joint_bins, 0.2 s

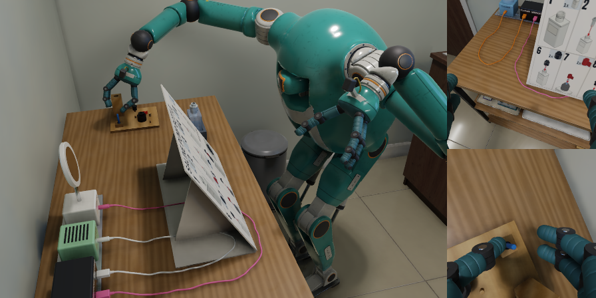R joints 98 82 -73 97 79 -52 78, 656 -309 890, 54 13 -83, 72 -58 38, 32, tips 0 -25 145, 12 24 147, -12 24 147. L joints 7 68 67 141 -102 94 -60, 393 434 1056, 79 4 -61, 3 -100 -3, 126, tips 0 75 145, 12 -74 147, -12 -74 147. Torso joints 389. Base. Camera 932 1006 1542, -39 -74 -55, -88 47 -2

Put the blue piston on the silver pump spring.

123 126 127 128 122 133 132 46 128 128 128 128 128 128 128 128 128 128 128 128 128 128 128 128 255 128 128 128 128 128 128 128 128 128 128 128 128 128
